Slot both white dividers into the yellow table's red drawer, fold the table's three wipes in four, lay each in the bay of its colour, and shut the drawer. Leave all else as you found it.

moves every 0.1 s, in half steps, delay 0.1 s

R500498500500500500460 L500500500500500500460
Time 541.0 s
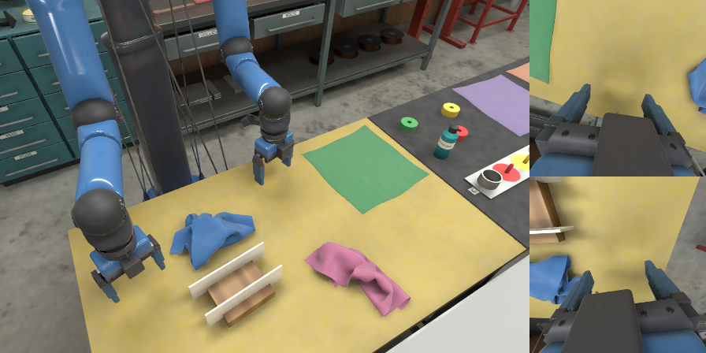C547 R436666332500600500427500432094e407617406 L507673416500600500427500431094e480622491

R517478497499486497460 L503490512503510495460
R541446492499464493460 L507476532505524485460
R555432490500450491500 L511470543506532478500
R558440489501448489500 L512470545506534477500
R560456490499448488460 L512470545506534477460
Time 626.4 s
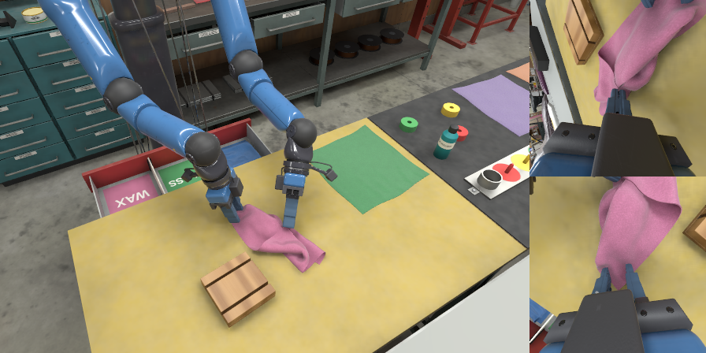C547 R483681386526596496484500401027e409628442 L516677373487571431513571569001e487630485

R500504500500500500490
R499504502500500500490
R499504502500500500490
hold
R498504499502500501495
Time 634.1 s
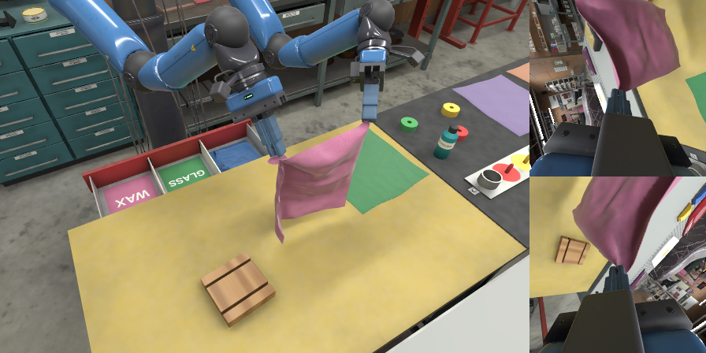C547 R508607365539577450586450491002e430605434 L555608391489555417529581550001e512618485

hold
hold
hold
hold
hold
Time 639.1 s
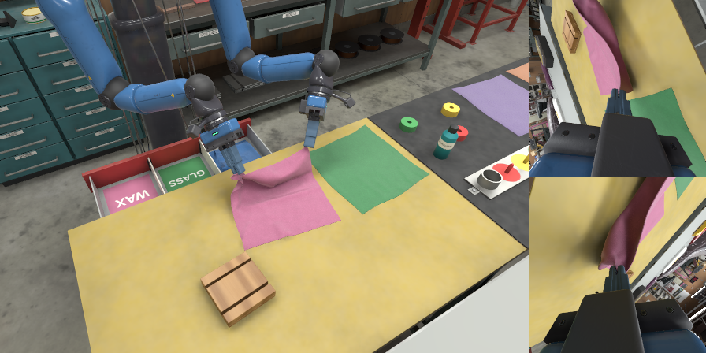C547 R485662405542571444584446494002e390643469 L531663431481570432520571567001e481643517

R474558547 L474558547502500501500
R476554542 L477554545
R486532526 L486532526
R494510508
hold
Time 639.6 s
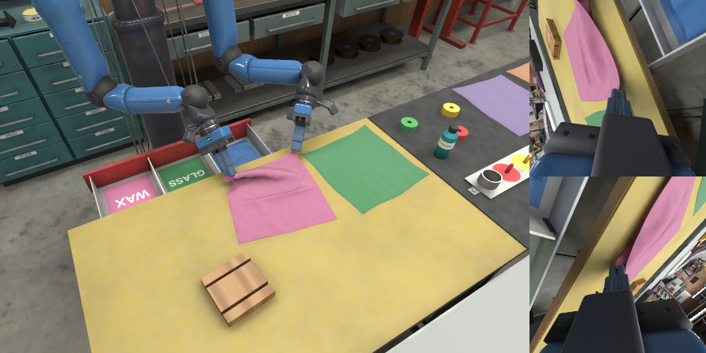C547 R478676417542571444584446494002e378645475 L525676443481571432519571568001e470646526

hold
L500500500
hold
R500498500500500500526 L499500502500500500519
L500500500
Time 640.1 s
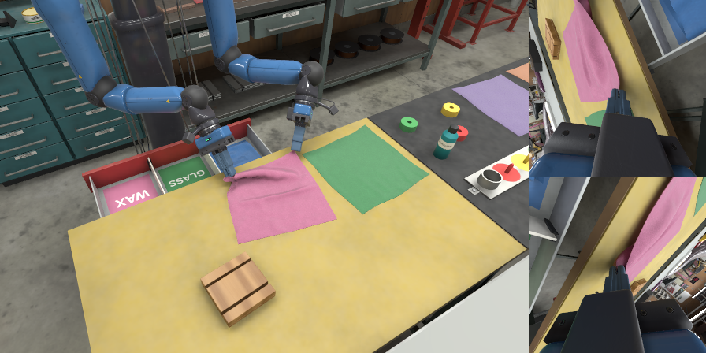C547 R478677417542571444584446494002e378645475 L525677443481571432520571568001e470646526

R500500500
hold
hold
hold
R486490507500500500509 L501490516500500500517
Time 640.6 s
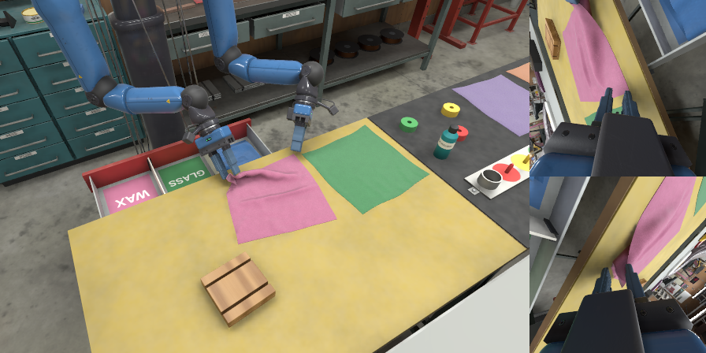C547 R478676417542571444584446494028e378645475 L525677443481571432520571568020e470646526

R461472517 L505472542
R460468510509506500500 L506468536507494503500
R486482487526520501500 L507480499520482509500
R512494464539528502500 L512492464531474514500
R525502454543530502500 L515500448535472516500
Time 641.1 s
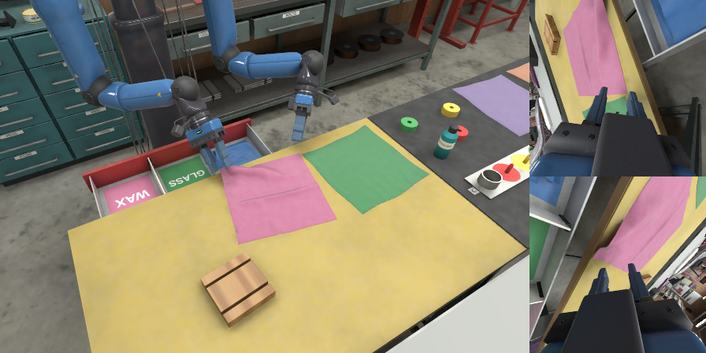C547 R472671418539576448583447484037e377646476 L526671448483575436513566574037e470646526

R529502452544530500500 L515502443533472515500
R526498453544530500500 L513500444533472515500
R525496456543530502500 L509496447534474513500
R524496458543530502500 L506494448534474513500
R526496457541528501500 L508496449533472515500
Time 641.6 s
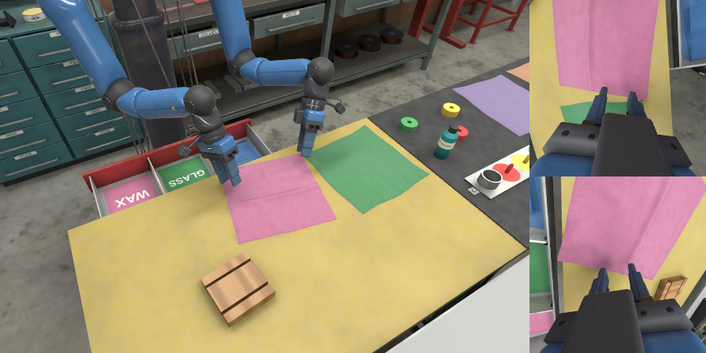C547 R479672405526593474573464442037e399639460 L530672433485590459483539591037e484642511

R529496456542528500500 L512498446533472515500
R529494456542530500500 L510498445533472515500
R527494455541530501500 L507496446533472515500
R520494467532522502500 L505494460524480509500
R509494484515510500500 L501494483512490503500
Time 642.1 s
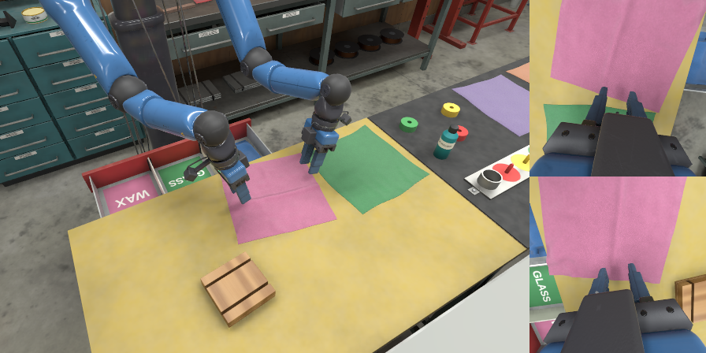C547 R487671393522597507552494415037e414624440 L532671418478596484455505589037e496630489

L499496497502498501500
L501496503
L501498503
hold
hold
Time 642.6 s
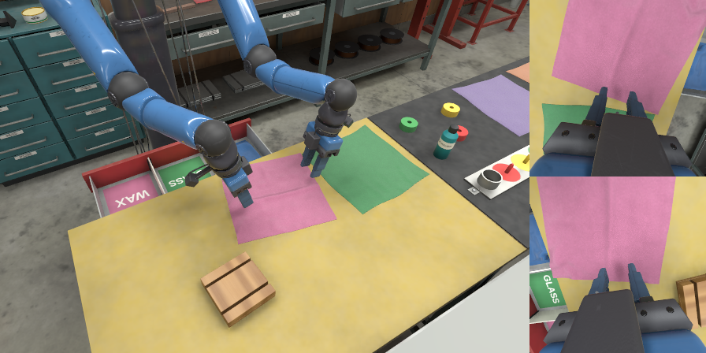C547 R488670391522597512549500413037e416621437 L532670416477597488451500587037e498627486

R500504500 L501502498
R500502500
hold
hold
hold
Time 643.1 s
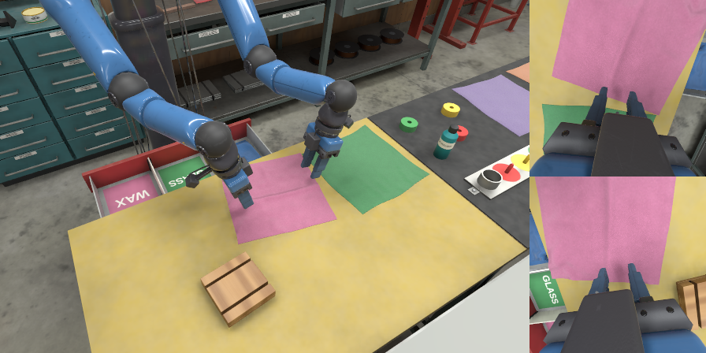C547 R488671391522597512549500413037e416621437 L533671416477597488451500587037e498627486

R488516516500514500500 L496514494500512500500
R477530531500526500500 L494530489500526500500
R475536535500528500500 L494536489500528500500
R480534528501524498500 L495534491500524500500
R488534516501514498500 L498532495498514499500
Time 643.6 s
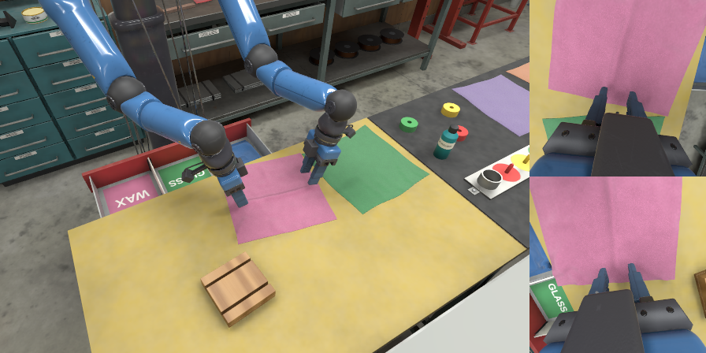C547 R485676396524597509535500406037e410628443 L532676414475597491465500594037e499625483

R497530505500504500500 L499530497
R500518500 L500518500
R500506500
hold
R500504500500500500490 L500506500502500501490
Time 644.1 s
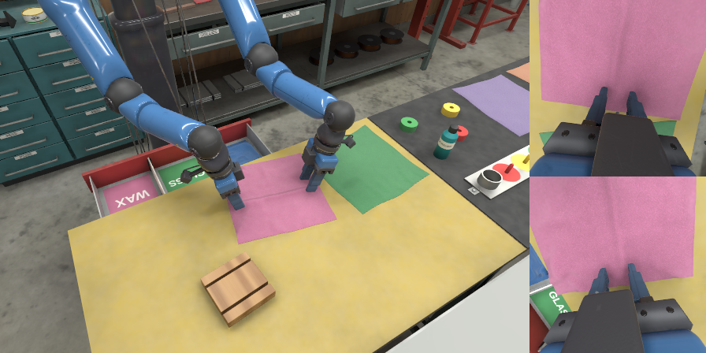C547 R483681398525597507529500404037e408630445 L532681413475597492471501596037e499624482

R500504500500500500490 L500506500502500501490
R500504500500500500490 L499504502500500500490
L499506502500500500490
L500506500500500500490
R500504500500500500490 L500504500500500500490
